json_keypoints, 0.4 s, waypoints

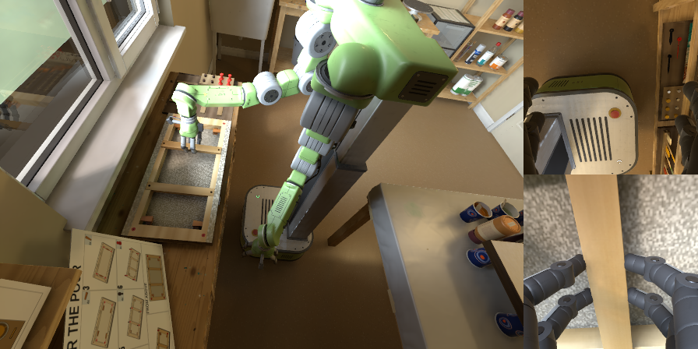R 496 -16 824, -1 5 -100, -9 -100 -5, 30, tips 19 -27 146, 18 18 145, -18 22 146, -18 -23 147. L 148 349 572, 0 0 -100, 99 -11 0, 126, tips 18 74 147, 18 -74 147, -18 -74 147, -18 74 147. Base. Camera 276 654 1636, -9 -57 -82, -99 -5 14
{"right": {"points": [497.5, -21.9, 943.8, 498.6, 8.4, 825.1, 494.3, -41.0, 822.8], "thumb": [18.7, -27.5, 145.6], "index": [18.4, 18.2, 145.3], "middle": [-18.4, 21.7, 146.1], "ring": [-18.4, -23.5, 146.5]}, "left": {"points": [148.1, 349.0, 691.5, 220.6, 340.8, 571.4, 75.4, 357.3, 571.6], "thumb": [18.4, 74.0, 146.6], "index": [18.4, -74.1, 146.5], "middle": [-18.4, -74.1, 146.5], "ring": [-18.4, 74.1, 146.5]}, "base": [0.0, 0.0, 0.000]}

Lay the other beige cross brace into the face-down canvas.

{"right": {"points": [497.8, -15.2, 937.5, 498.7, 1.7, 817.4, 495.7, -33.1, 817.6], "thumb": [18.7, -13.8, 141.5], "index": [18.4, -1.1, 137.6], "middle": [-18.4, -3.5, 136.1], "ring": [-18.4, 3.6, 135.5]}, "left": {"points": [148.1, 348.7, 691.8, 220.5, 340.4, 571.7, 75.4, 357.0, 571.9]}}
